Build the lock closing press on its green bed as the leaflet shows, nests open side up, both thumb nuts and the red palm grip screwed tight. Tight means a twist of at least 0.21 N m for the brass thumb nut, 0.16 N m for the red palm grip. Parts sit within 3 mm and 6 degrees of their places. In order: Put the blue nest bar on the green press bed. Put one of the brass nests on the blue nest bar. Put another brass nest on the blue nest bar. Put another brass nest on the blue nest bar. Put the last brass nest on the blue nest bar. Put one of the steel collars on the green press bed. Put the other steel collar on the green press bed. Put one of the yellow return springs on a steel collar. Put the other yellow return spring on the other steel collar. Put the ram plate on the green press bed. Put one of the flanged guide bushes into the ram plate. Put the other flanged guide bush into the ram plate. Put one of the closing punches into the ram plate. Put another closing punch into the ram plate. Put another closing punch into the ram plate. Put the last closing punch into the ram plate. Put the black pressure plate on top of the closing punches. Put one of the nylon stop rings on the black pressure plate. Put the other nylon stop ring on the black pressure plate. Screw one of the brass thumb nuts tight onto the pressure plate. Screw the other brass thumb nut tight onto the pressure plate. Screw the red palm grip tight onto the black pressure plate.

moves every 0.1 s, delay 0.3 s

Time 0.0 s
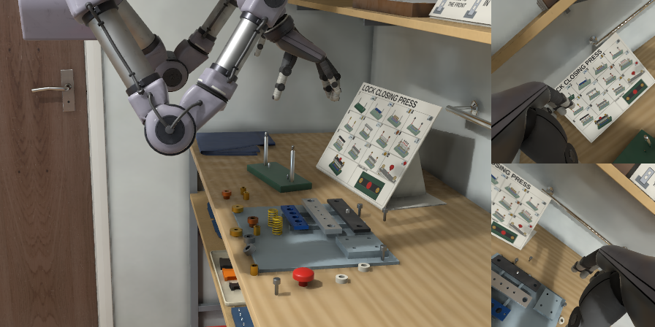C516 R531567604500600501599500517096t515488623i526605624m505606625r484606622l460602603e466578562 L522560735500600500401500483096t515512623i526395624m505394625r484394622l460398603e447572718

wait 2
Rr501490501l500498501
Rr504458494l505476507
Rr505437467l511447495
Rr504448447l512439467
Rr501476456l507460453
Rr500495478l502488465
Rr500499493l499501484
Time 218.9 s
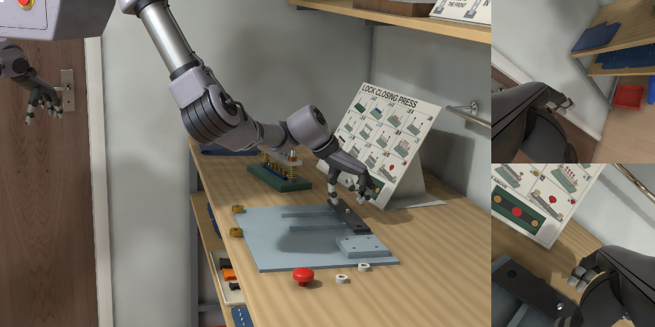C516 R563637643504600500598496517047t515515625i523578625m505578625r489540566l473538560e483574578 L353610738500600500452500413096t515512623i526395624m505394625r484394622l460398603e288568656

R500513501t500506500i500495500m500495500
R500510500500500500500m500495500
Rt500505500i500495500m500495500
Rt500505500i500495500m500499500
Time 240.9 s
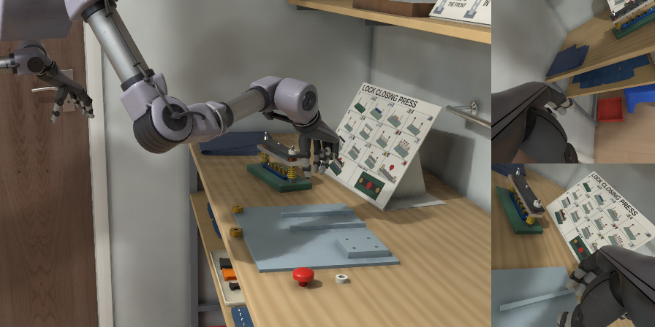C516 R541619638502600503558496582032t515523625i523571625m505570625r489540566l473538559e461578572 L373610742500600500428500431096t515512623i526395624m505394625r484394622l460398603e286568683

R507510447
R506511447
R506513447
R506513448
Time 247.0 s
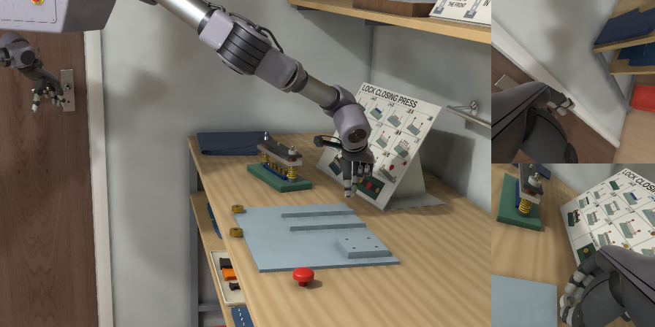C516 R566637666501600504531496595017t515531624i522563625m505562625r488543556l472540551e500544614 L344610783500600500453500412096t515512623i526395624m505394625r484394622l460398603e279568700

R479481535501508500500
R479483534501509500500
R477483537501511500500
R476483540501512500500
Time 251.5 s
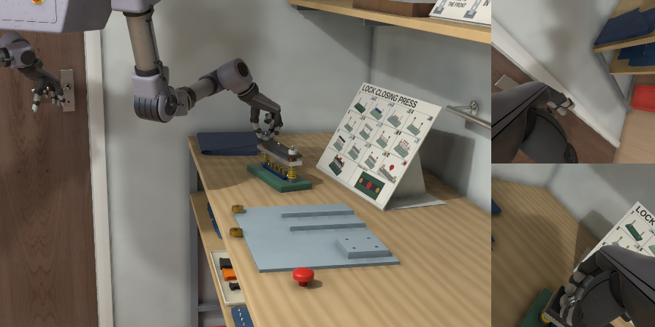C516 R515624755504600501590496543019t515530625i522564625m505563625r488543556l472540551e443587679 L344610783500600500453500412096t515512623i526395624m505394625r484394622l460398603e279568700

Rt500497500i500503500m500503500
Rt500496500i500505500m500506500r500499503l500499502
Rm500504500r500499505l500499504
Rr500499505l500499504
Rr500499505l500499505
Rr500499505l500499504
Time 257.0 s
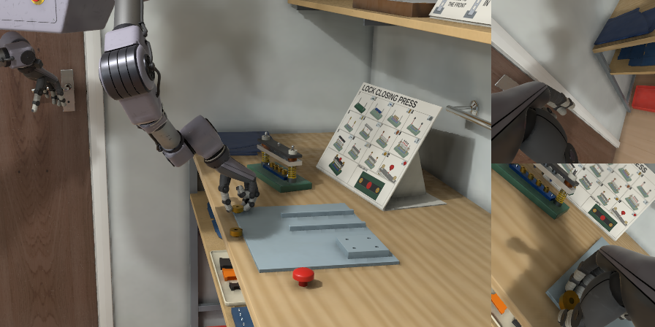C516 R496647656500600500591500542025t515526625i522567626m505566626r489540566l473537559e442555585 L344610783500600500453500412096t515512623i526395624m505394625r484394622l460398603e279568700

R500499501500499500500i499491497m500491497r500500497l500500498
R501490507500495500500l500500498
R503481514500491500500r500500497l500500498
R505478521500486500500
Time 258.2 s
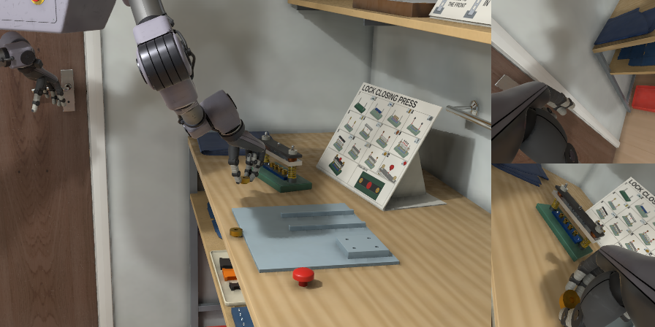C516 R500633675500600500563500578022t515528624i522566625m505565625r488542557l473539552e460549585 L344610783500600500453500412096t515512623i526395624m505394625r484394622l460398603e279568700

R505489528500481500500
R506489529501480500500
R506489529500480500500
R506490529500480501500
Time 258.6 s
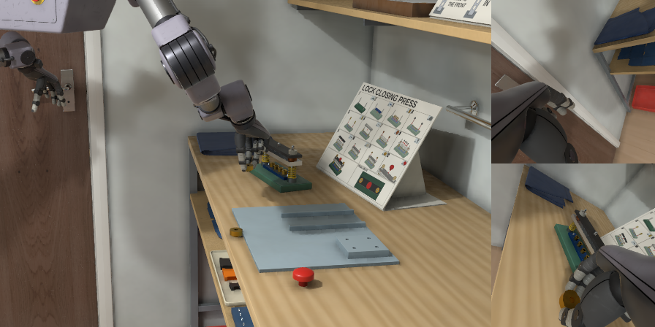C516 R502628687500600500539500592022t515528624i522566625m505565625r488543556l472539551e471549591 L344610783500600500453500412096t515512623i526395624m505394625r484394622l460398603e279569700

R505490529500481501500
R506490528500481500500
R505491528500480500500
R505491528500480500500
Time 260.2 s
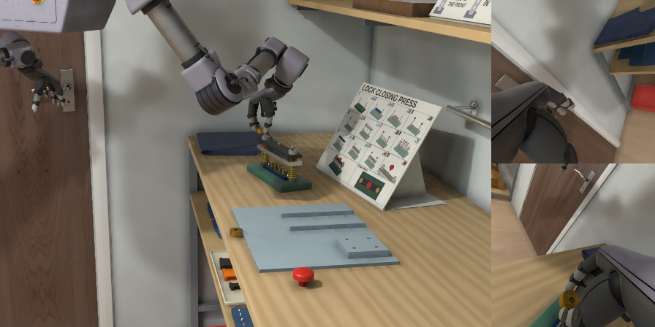C516 R512614735499600500431499572022t515528624i522566625m505565625r488543556l472540551e484575652 L344610783500600500453500412096t515512623i526395624m505394625r484394622l460398603e280569699

R505500528500481499500
R504506524499484500500
R503511519499487500500
R502508511500492499500
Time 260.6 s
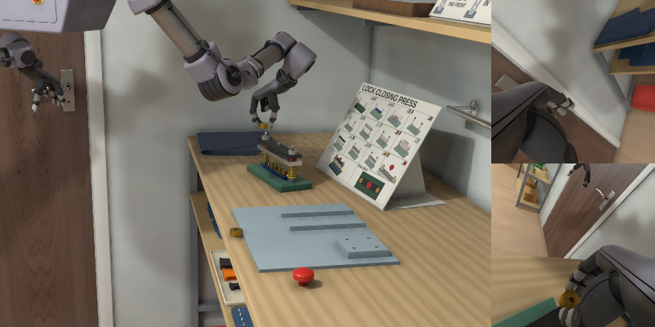C516 R514613748500600501413499549022t515528624i522566625m505565625r488543556l472540551e484572677 L344610783500600500453500412096t515512623i526395624m505394625r484394622l460398603e279569699

hold
hold
hold
hold
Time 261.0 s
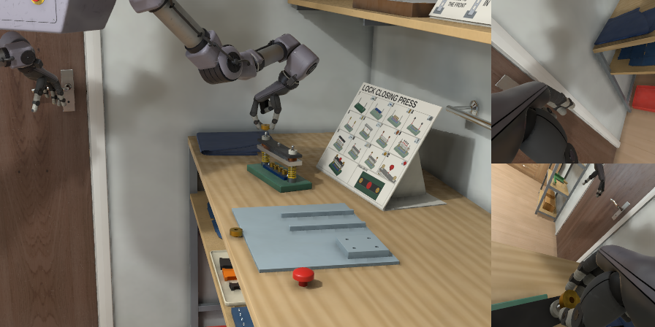C516 R516616754499600500406499534022t515528624i522566625m505565625r488543556l472540551e483564694 L344610783500600500453500412096t515512623i526395624m505394625r484394622l460398603e279569699

R501502499
R501504498
R501505499
R500505500
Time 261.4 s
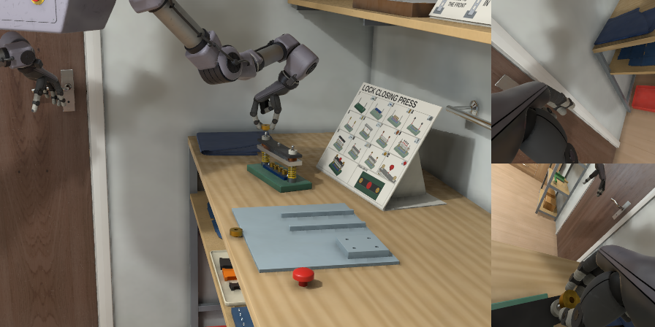C516 R516616754500600500406500534022t515528624i522566625m505565625r488543556l472540551e483564693 L344610783500600500453500412096t515512623i526395624m505394625r484394622l460398603e279568700

R500505500
R500505500
R500505500
R500503500
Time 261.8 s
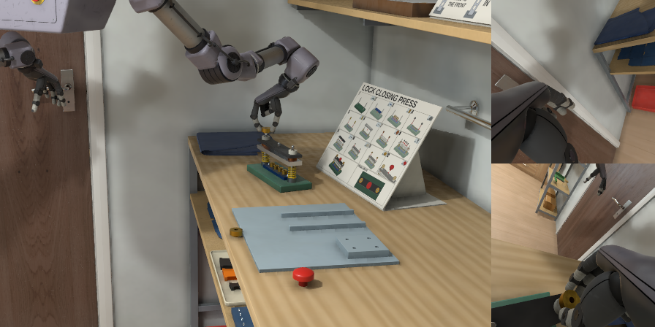C516 R516619754500600500406500534022t515528624i522566625m505565625r488543556l472540551e483564694 L344610783500600500453500412096t515512623i526395624m505394625r484394622l460398603e279568700

hold
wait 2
R500501500500503500500
R500501500500521499500
R500502500499540499500
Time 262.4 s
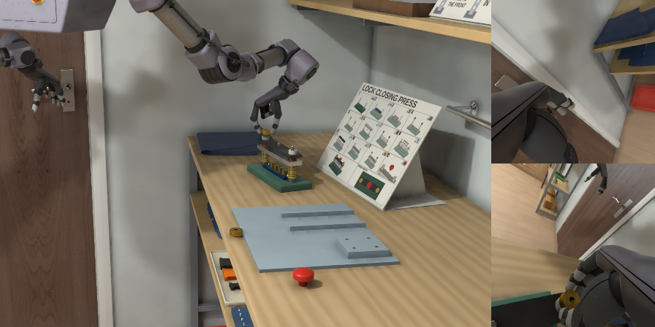C516 R516620754500600500406500534022t515528624i522566625m505565625r488543556l472540551e483564694 L344610783500600500453500412096t515512623i526395624m505394625r484394622l460398603e279568700

R500502499500549500500
R500502500501551500500
R499502500501552499500
R499502500500551499500
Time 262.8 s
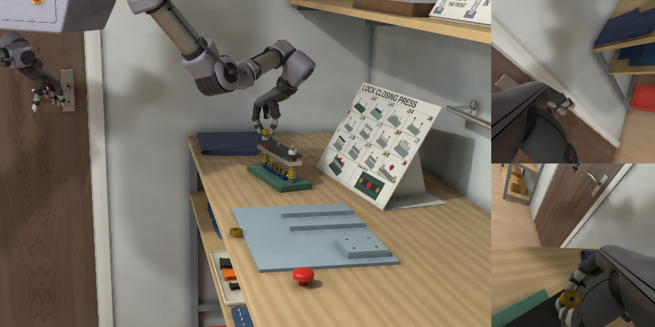C516 R516620754500600499425501566022t516528624i522566625m505565625r488543556l472540551e482570685 L344610783500600500453500412096t515512623i526395624m505394625r484394622l460398603e279568700

R500502500500552500500
R500502501501552499500
R500502501500552499500
R500502500500552499500m500494498
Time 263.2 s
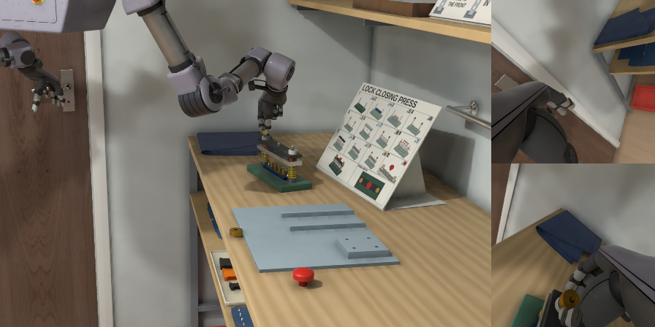C516 R515620754500600499491501600022t516528624i522566625m505565625r488543556l472540551e472581669 L344610783500600500453500412096t515512623i526395624m505394625r484394622l460398603e279568700

R500502500500551499500
R500502500499552498500
R500502501499552499500
R500501501499552499500
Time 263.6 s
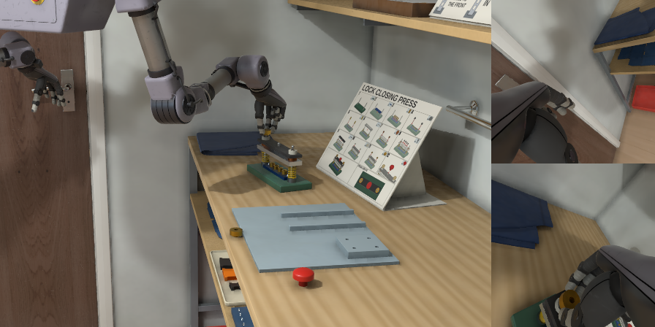C516 R515620754499600500561500579022t516528624i522565625m505565625r488543556l472540551e455587671 L344610783500600500453500412096t515512623i526395624m505394625r484394622l460398603e279569699

R501501500499552499500
R501502500499551499500
R501501500499552499500
R501501500499552499500
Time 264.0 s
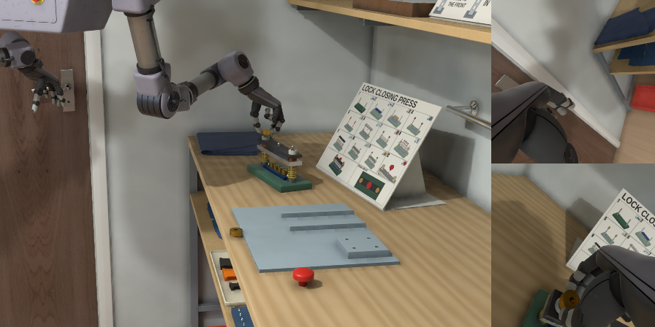C516 R516620755499600500599501516022t515528624i522565625m505565625r488543556l472540551e444585683 L344610783500600500453500412096t515512623i526395624m505394625r484394622l460398603e279569699

R501501500499552499500
R501501500499549499500
R501501499499530500500
R500500499499512500500
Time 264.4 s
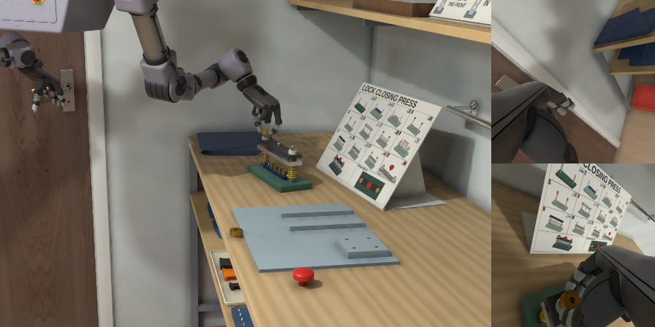C516 R516620755500600501583500444022t514528624i522565625m505565625r488543556l472540551e447577699 L344610783500600500453500412096t515512623i526395624m505394625r484394622l460398603e279569699

hold
R500501499
Rt502513497i500493498m500494498
Rt501504499i500498499m500498499
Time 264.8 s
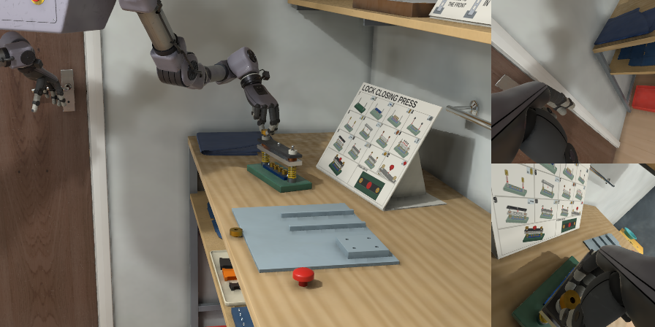C516 R516620755501600500558499418022t514528624i522565625m505566625r488543556l472540551e454569709 L344610783500600500453500412096t515512623i526395624m505394625r484394622l460398603e279568700

R500501499500498500500t500499500i500501500m500501500
R500501499500495500500
R500501500500490501500i500501500m500501500
R499501500500473501500t500500499i500501500m500502500
R499501500501456500500t500498500i500503500m500503500
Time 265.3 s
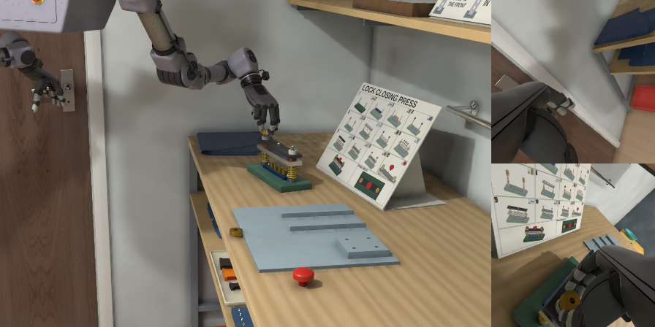C516 R516620755501600500559499420025t514526624i522566625m505566625r488543556l472540551e454569709 L344610783500600500453500412096t515512623i526395624m505394625r484394622l460398603e279568700

R498501499501446500500t500496500i500504500m500504500
R500500499500446500500m500503500
R501499499500445500500t500498500m500501500
R500500499501444500500i500501500r500498504l500499504
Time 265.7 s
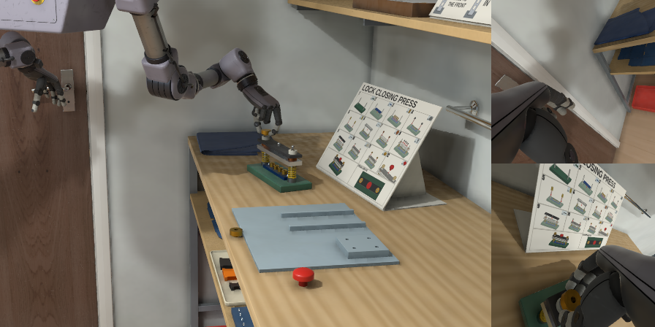C516 R516621755499600500589501455029t514525624i522568625m505569625r488543556l472540551e448576701 L344610783500600500453500412096t515512623i526395624m505394625r484394622l460398603e279568700

R500500499501445500500r500497506l500499505
R500499499501445500500t501500500r500497507l500499506
R501499500501445501500r500499506l500499505
R500499500501445501500r500500504l500499504
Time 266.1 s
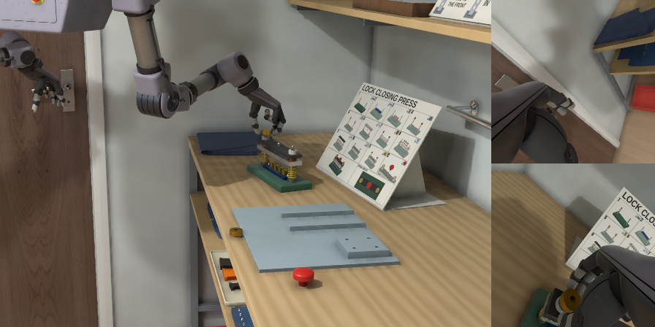C516 R515621754500600499594501534033t514522624i523571625m505571625r488542558l472539552e444585684 L344610783500600500453500412096t515512623i526395624m505394625r484394622l460398603e279568700

R501499500501444501500
R500499499501445502500r500500501
R501499500501445502500
R502498500501445502500
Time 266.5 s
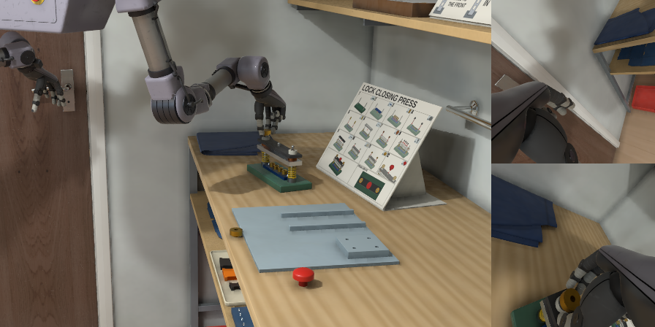C516 R515621754501600498540501592033t515522624i523571625m505571625r489540565l473538559e456587670 L344610783500600500453500412096t515512623i526395624m505394625r484394622l460398603e279568700

R501498500501444502500
R501498500500445502500t500501500i500498500m500499500
R501499500500446502500t500504500i500495500m500495500
R501498501500448502500
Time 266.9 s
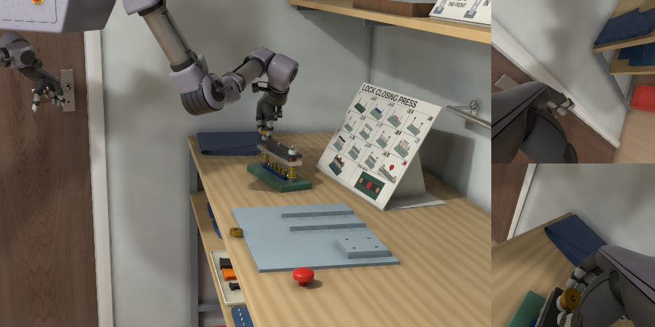C516 R516621754501600499461501592033t515522624i523571625m505571625r489540566l473538559e474580670 L344610783500600500453500412096t515512623i526395624m505394625r484394622l460398603e279568700

R500498501500465501500t500504500i500495500m500498500
R499498500499484501500t500503501i500499500m500501500
R499500498499498500500t500503501
R500499500499507500500t500501499i500497499m500498499
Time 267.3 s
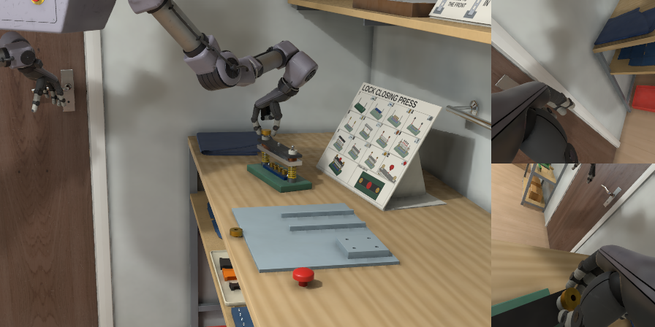C516 R516621754500600501409500541027t515526624i522568626m505567625r489540566l473538559e482568689 L344610783500600500453500412096t515512623i526395624m505394625r484394622l460398603e279569699

R500500500499526500500t501506498i500494499m500495499r500500498l500500499
R500501500500544500500r500500497l500500497
R499501498500553500500t501507498m500496499
R499501499500556500500t501509498i499494499m500496499r500500497
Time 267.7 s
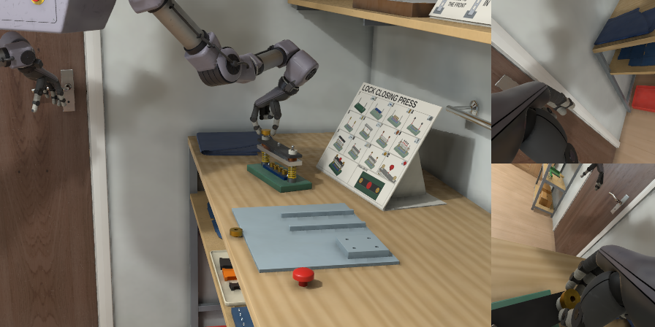C516 R516620754500600500410501543026t515527625i522568626m505568625r489540566l473538559e483565692 L344610783500600500453500412096t515512623i526395624m505394625r484394622l460398603e279568700

R499501500501557499500t502510497i499493498m500495498r500500497l500500498
R499501500501556499500t502512497i499492498m500494498l500500498
R499501500501556499500t503514497m500493498r500500497l500500498
R500501500500556499500t503515496i499491498l500501498
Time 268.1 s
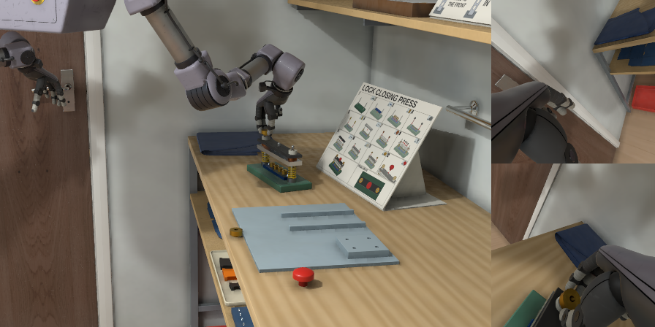C516 R516621754500600499466501594024t514528624i522567626m505566625r489540562l473538556e477577673 L344610783500600500453500412096t515512623i526395624m505394625r484394622l460398603e279568700

R499500500500556499500r500501497l500501498
R499501501500556499500i499491497l500501498
R500501501499556499500l500501498
R500500501499557499500r500501499
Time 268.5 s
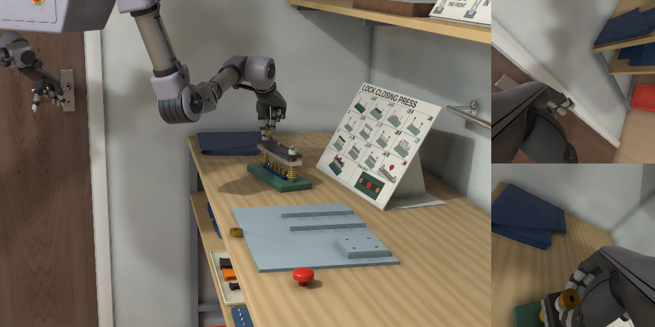C516 R516620754499600500545501589023t515528624i522566626m505565625r489540559l473538554e460586668 L344610783500600500453500412096t515512623i526395624m505394625r484394622l460398603e279569700

R500500501499556498500
R500500501499557498500
R500500502499557499500r500502499l500501499
R501500502499556499500
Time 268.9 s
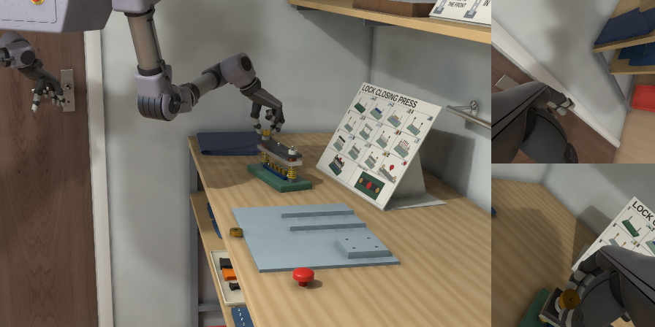C516 R516621754499600501596501529023t515528624i522566625m505565625r488541557l472539552e445586680 L344610783500600500453500412096t515512623i526395624m505394625r484394622l460398603e279569699

R501500501499556499500
R501499501499553499500
R501499500499534500500
R500499500499513500500
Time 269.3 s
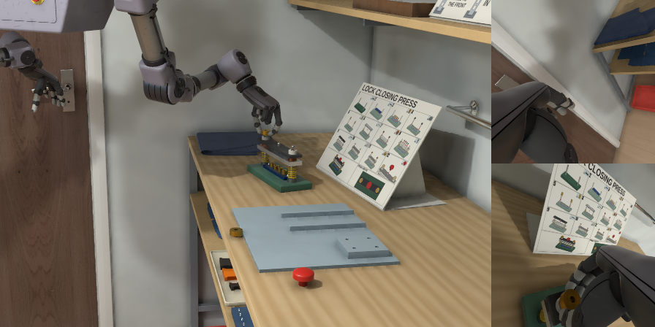C516 R516621755500600501586500449023t514527624i522565625m505565625r488543556l472540551e447578697 L344610783500600500453500412096t515512623i526395624m505394625r484394622l460398603e279569699

hold
Rt503513497i500494499
Rt502508498i500496499m500497498
R500499500500499500500t501503500i500499500m500499500
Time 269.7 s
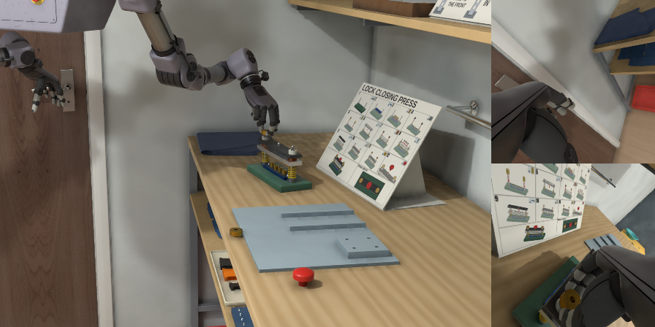C516 R516621754501600500559500419023t515528624i522565625m505565625r488543556l472540551e454569708 L344610783500600500453500412096t515512623i526395624m505394625r484394622l460398603e279569700

R501499500500498500500t499500500i500500499m500501500
R501499500500495500500t500499500
R500500500500490500500i500501500m500501500
R499501500500473501500t500500499
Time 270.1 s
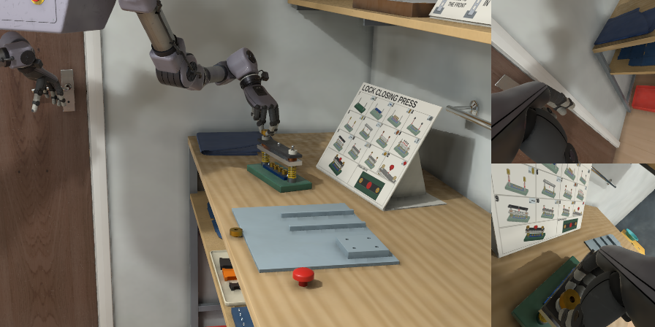C516 R516621754501600500560500420024t515527624i522566625m505566625r488543556l472540551e454569708 L344610783500600500453500412096t515512623i526395624m505394625r484394622l460398603e279568700

R499501500500456501500t500498500i500503501m500503500
R499501499500447500500i500503500
R499500499500444500500t500498500i500502500
R500500499500444500500i500501500m500502500r500498504l500498503
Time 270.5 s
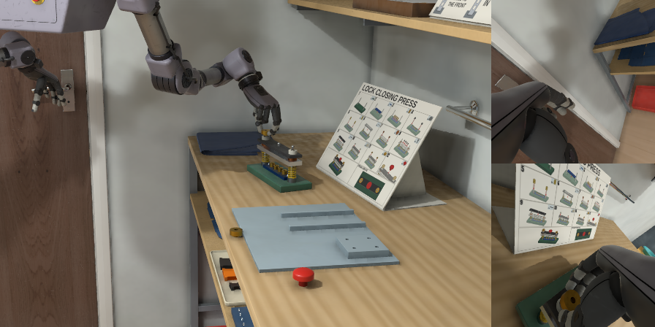C516 R516621755499600500580500439027t515526624i522568625m505568625r488543556l472540551e451573704 L344610783500600500453500412096t515512623i526395624m505394625r484394622l460398603e279568700

R500500499501446500500t500499500i500501500r500499505l500499504
R500500499501446500500r500499505l500499505
R500500499501446500500r500499505l500499505
R501500499501446501500r500499505l500499504
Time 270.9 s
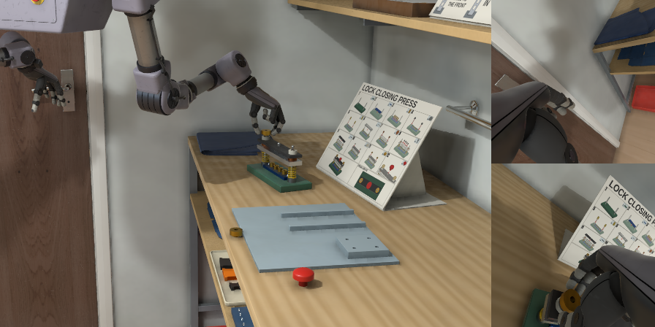C516 R516621755500600499599501516032t515524624i523570625m505571625r488542557l472539552e444584688 L344610783500600500453500412096t515512623i526395624m505394625r484394622l460398603e279568700

R500500500501445501500r500499504l500499503
R500500499501444501500r500499503l500499502
R500500499501446502500
R501499499500444502500
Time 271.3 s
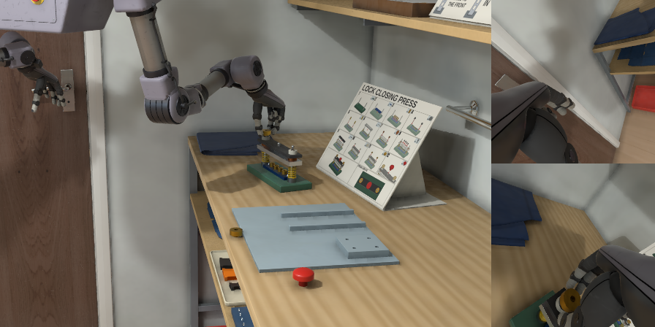C516 R515621754501600499557501582033t515523624i523571625m505571625r489541564l473538558e451587673 L344610783500600500453500412096t515512623i526395624m505394625r484394622l460398603e279568700

R502499500500445502500
R501499500500446502500
R501499500500445502500t501501500i500498500m500498500
R501498500500446502500t501504500i500495500m500495500
